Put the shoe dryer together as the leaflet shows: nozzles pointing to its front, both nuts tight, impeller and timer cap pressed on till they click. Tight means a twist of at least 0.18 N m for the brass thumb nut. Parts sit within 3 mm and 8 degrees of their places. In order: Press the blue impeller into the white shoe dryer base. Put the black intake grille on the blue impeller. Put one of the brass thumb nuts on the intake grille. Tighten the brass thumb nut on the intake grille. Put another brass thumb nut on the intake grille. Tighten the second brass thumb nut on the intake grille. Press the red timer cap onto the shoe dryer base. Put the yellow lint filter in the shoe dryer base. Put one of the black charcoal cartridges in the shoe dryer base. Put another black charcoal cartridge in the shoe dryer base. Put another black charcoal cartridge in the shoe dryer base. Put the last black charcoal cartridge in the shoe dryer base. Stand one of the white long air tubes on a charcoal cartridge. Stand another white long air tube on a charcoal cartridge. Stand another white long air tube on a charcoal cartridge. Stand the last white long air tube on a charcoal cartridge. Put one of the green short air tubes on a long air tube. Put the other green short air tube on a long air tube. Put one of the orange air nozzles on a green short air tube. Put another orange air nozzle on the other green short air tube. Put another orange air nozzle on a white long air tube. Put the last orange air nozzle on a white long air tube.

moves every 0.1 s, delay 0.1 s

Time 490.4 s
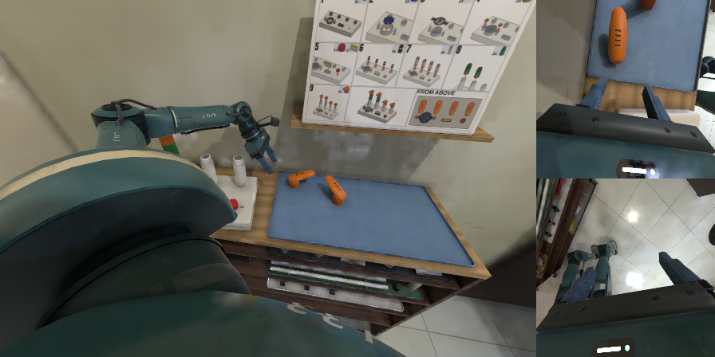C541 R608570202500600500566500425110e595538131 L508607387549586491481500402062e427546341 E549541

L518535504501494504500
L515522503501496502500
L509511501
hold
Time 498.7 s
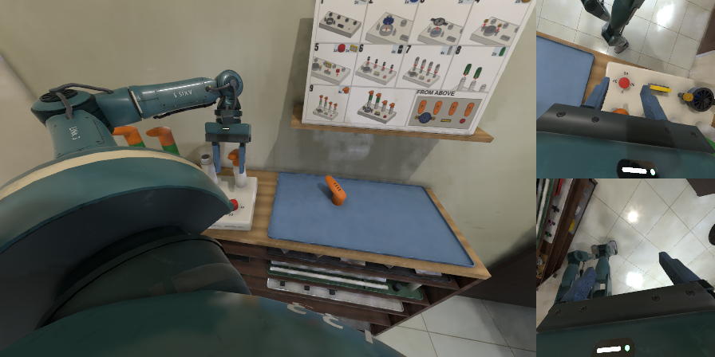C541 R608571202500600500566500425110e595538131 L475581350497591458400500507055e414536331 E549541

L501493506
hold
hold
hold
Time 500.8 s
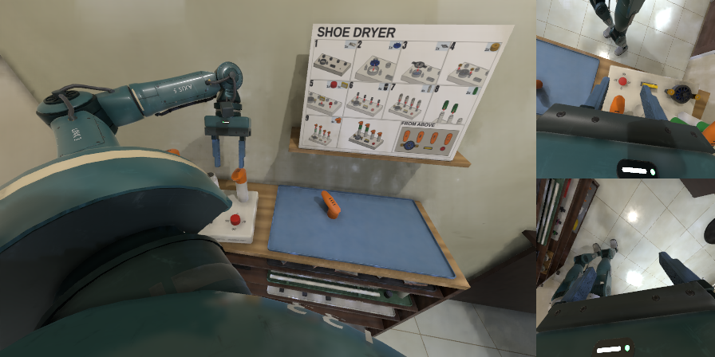C541 R608570202500600500566500425110e595538131 L475579351498590457400501507055e415537332 E549541

L532519496509495500500
L541524495512493499500
L546528494514491500500
L547529493514491500500
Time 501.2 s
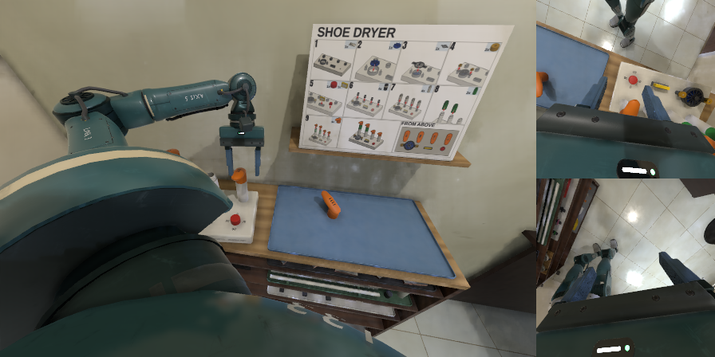C541 R608570202500600500566500425110e595538131 L490587349501596470400500498062e421540337 E549541

L548528494514491500500
L548528496514491501500
L548528498514491502500
L547528500513492502500
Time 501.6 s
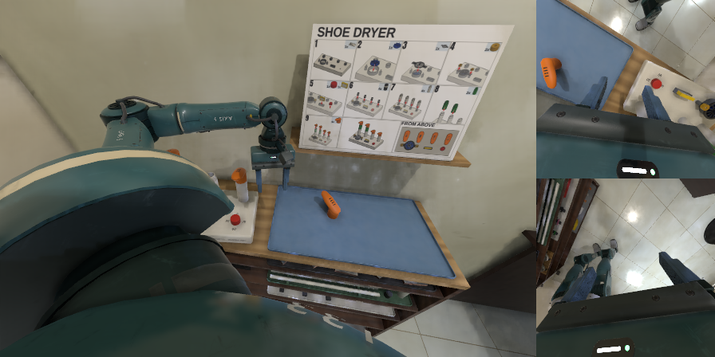C541 R608570202500600500566500425110e595538131 L510600347501599490401500485062e436548346 E549541

L547527502513492502500e550520514
L547528504513491502500e554518511
L547526506513491503500e556520506
L547526507512491503500e557521501
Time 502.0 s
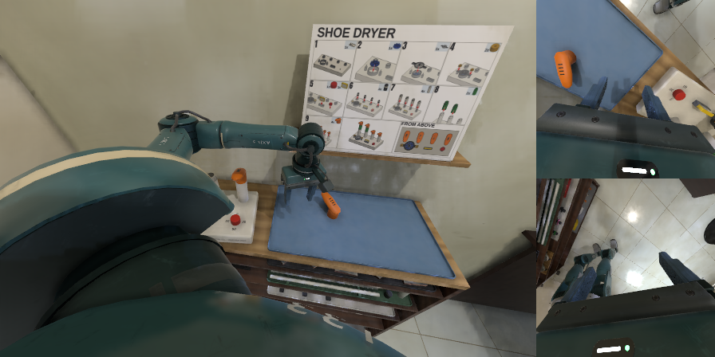C541 R608571202500600500566500425110e595538131 L527610348499600506403500474062e453554350 E549541

L547526508512492504500e559517497
L546526510512492504500
L547526511512491504500
L546526512511491504500
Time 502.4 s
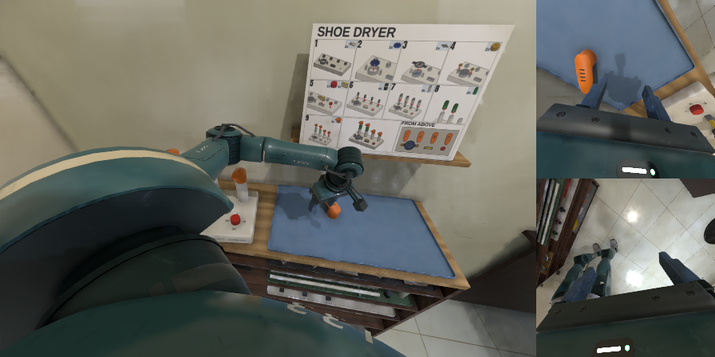C541 R608570202500600500566500425110e595538131 L550622351490597524408500461062e484563348 E549541

L543525514510492505500
L539524515509493505500
L528521514507494503500
L515516513505496502500
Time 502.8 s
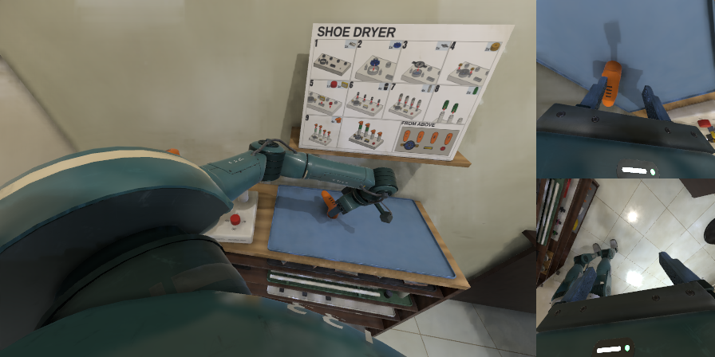C541 R608570202500600500566500425110e595538131 L567633356480592534413500450062e506567337 E549541

L505508509
L501503504
hold
hold
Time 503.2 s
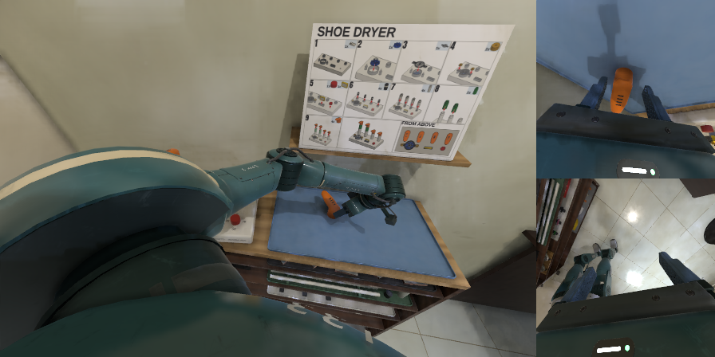C541 R608570202500600500566500425110e595538131 L570636359478590537414500448062e509568335 E549541

hold
hold
L496508508
L493515515
L491518517
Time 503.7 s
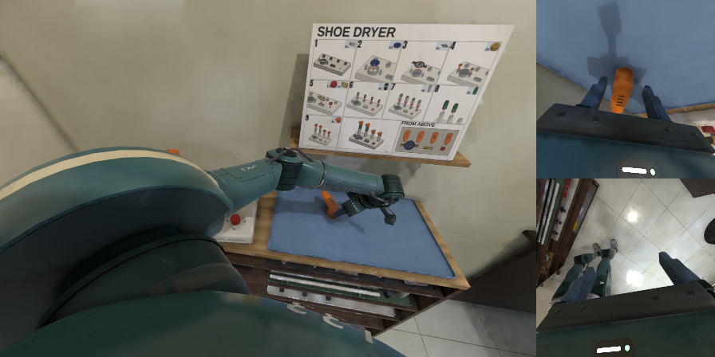C541 R608570202500600500566500425110e595538132 L569638361478590537414500448062e508569335 E549541

L493515513
L494512510
L496508508
L497505505
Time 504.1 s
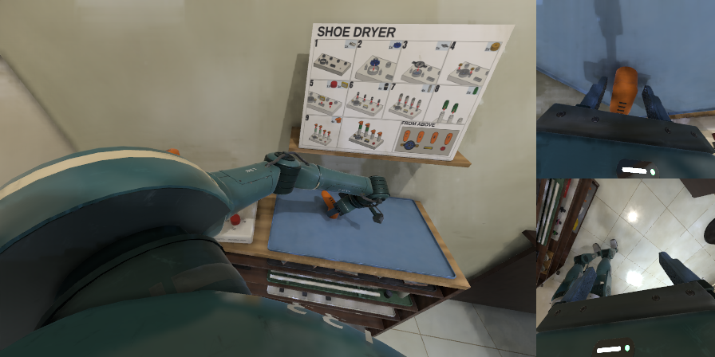C541 R608570202500600500566500425110e595538131 L566644366478590537414500448062e507571335 E549541

hold
hold
L500500499500500499471
L500500500
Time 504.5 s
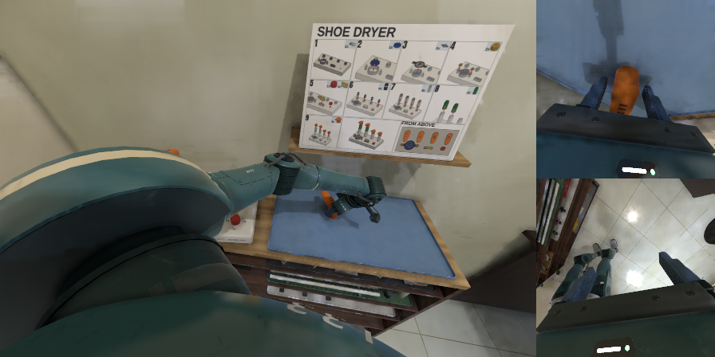C541 R608570202500600500566500425110e595538131 L565645367478590537414500448062e507571335 E549541

L500500500500500500500
hold
hold
hold
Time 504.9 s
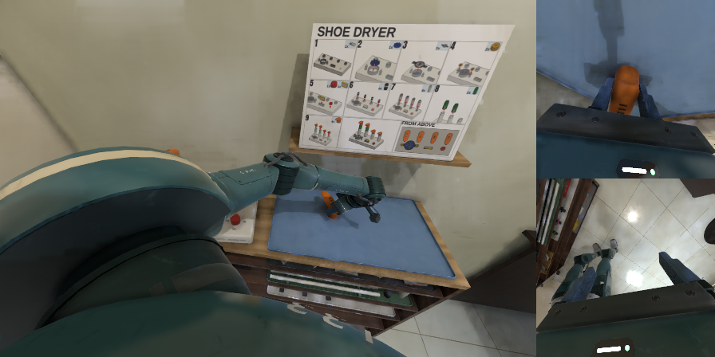C541 R608570202500600500566500425110e595538131 L565645367479591537414501448041e507571335 E549541

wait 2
L499493498
L495487495501498500500
L485485488502494501500
L474486480502490502500
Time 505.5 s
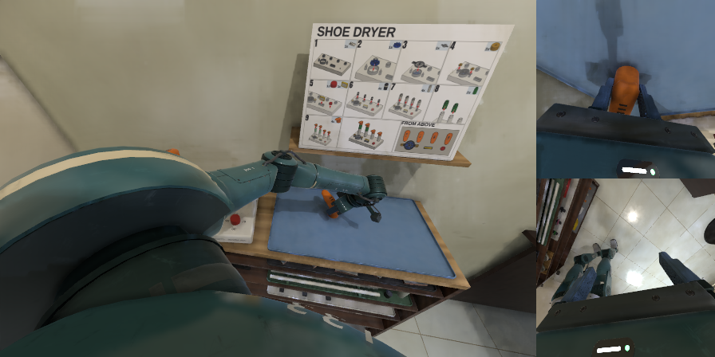C541 R608570202500600500566500425110e595538131 L564642366478590537415501447041e503569338 E549541

L462486475502485502500
L453485474502480502500
L446482476501476502500
L445480480500474502500
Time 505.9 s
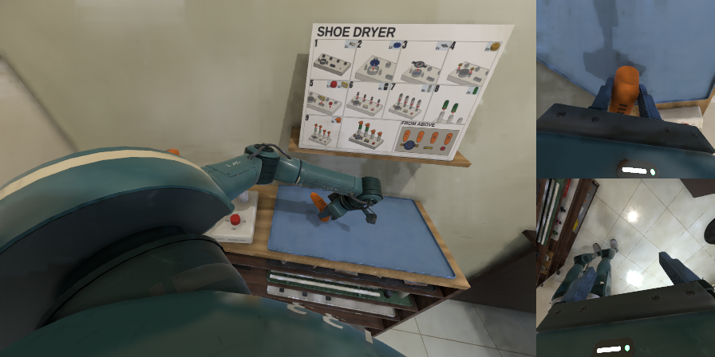C541 R608570202500600500566500425110e595538131 L550636357470589535427502432041e494569343 E549541

L444479484499472501500e461486515
L446479486499472500500e461474516
L445478486499472500500e458467515
L444478485499472500500e454472510
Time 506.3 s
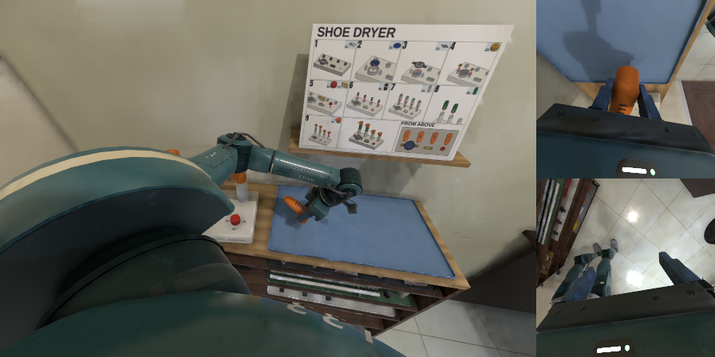C541 R608570202500600500566500425110e595538131 L525627349458589519462501408041e472560350 E549541

L445479485499472499500e449479504
L446479486499471499500e445482499
L446478487499471499500
L447478489499471500500
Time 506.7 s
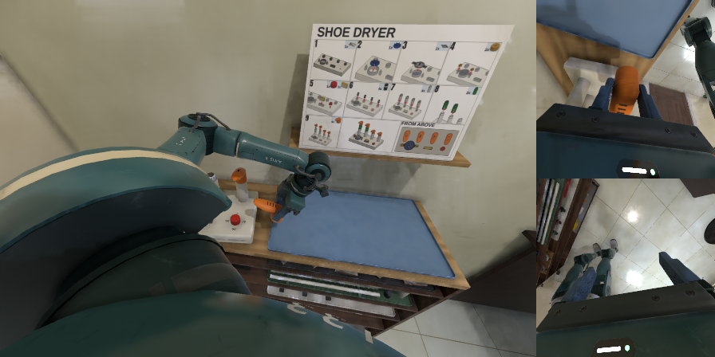C541 R608570202500600500566500425110e595538131 L505619344456590503496501400041e456553351 E549541

L448477491499471500500
L450477495500471500500
L454478501500472499500
L456479508500471499500
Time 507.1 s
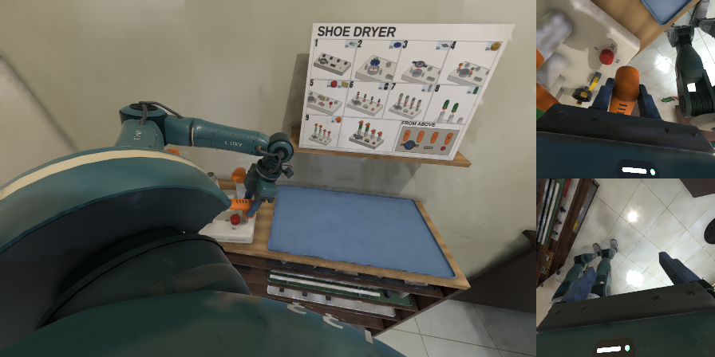C541 R608570202500600500566500425110e595538131 L483609340460590484536500407041e432545344 E549541

L461481518500471500500
L464483526500471500500
L469485532500472500500
L471488536500472500500
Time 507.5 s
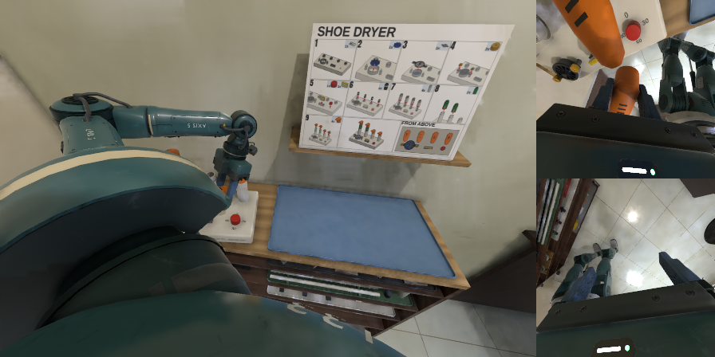C541 R608570202500600500566500425110e595538131 L466601347471590469572500430041e415538332 E549541

L474491540500472500500
L476495543500472501500
L479499544500473501500
L482504543501474500500
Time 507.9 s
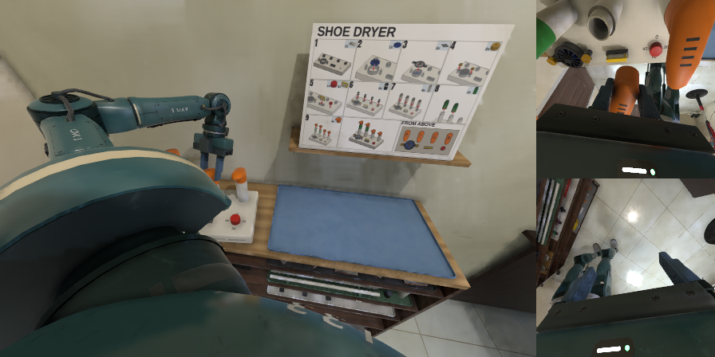C541 R608570202500600500566500425110e595538131 L454597366488590458595499470041e414537331 E549541

L487509534501480500500
L492512523501487501500
L497509511501494501500
L500504504
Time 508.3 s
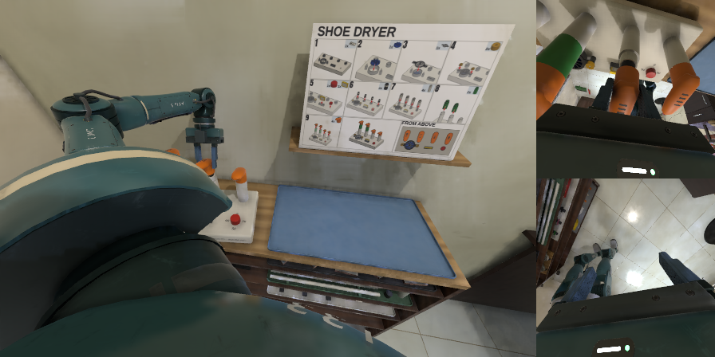C541 R608570202500600500566500425110e595538131 L449600377498590457600499494041e417539334 E549541

hold
hold
L501503499500501500500
L501506498
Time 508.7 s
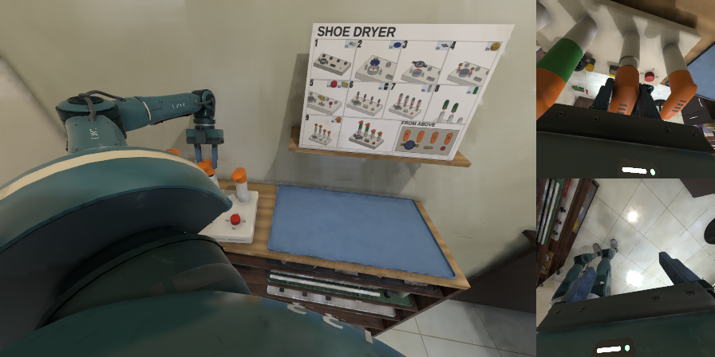C541 R608570202500600500566500425110e595538131 L449601379499590457600499496041e418539335 E549541

L501508498
L500509499
L500510500
L500510500
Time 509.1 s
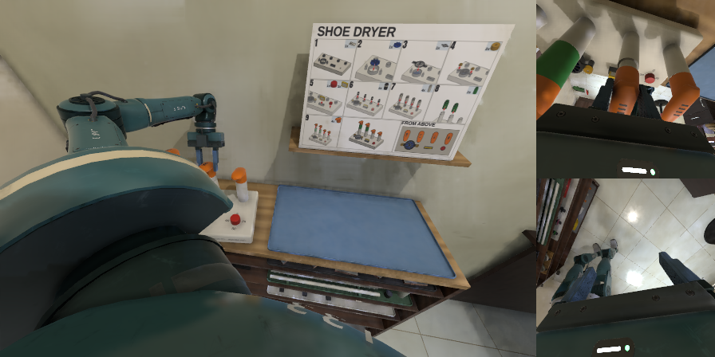C541 R608570202500600500566500425110e595538131 L450604378498590457600499495041e418539335 E549541

L500509500
L500508500
L500506500
L500504500
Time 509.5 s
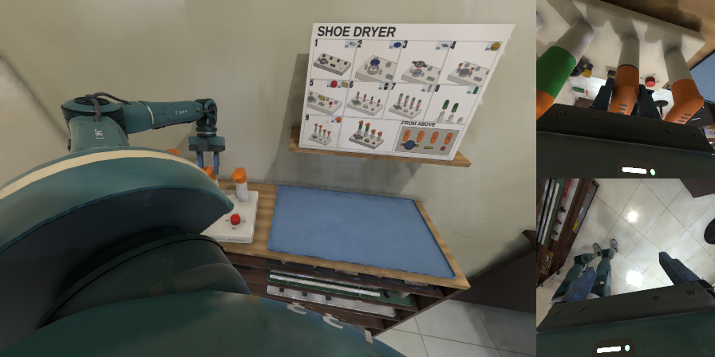C541 R608570202500600500566500425110e595538131 L450608378499590457600499495041e418540335 E549541

hold
hold
L500501500500500500514
L500500501
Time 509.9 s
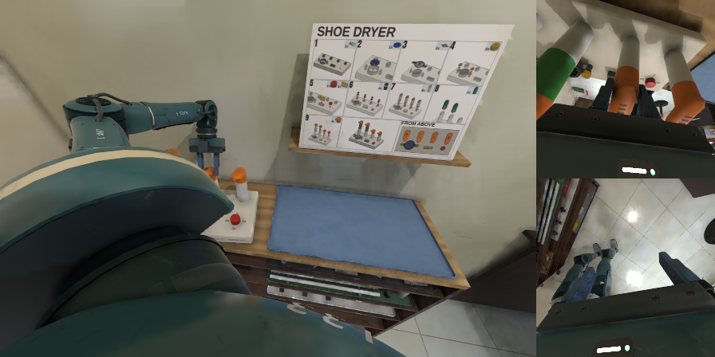C541 R608570202500600500566500425110e595538131 L450609378499590457600499495041e419540336 E549541

hold
hold
hold
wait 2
L500490500
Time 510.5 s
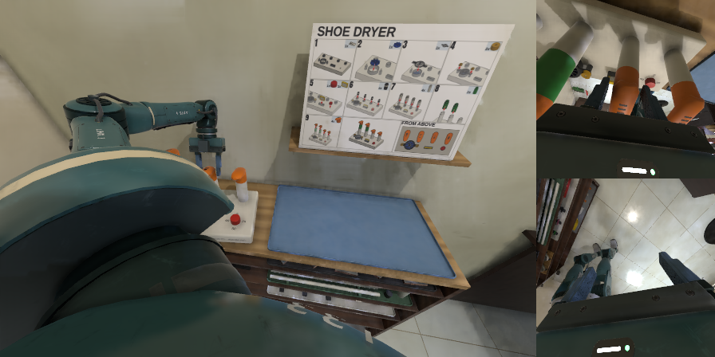C541 R608570202500600500566500425110e595538131 L450609378499590457600499495055e419540336 E549541

L500480499
L500473499
L501470499501501499500
L505469497505505499500
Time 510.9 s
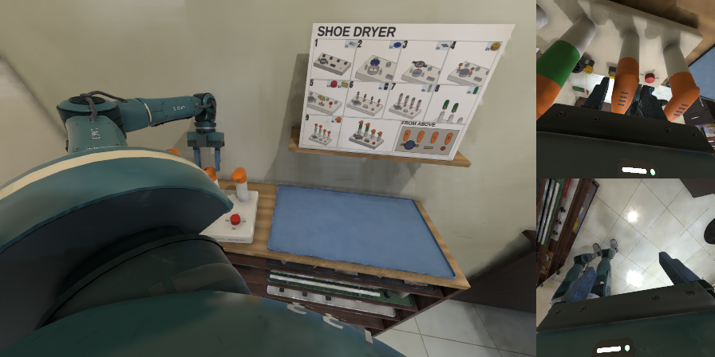C541 R608570202500600500566500425110e595538131 L450602378499590457600499495055e418539335 E549541

L510469495509509499500
L517466497514514498500
L522463501516517497500
L523463504517518496500
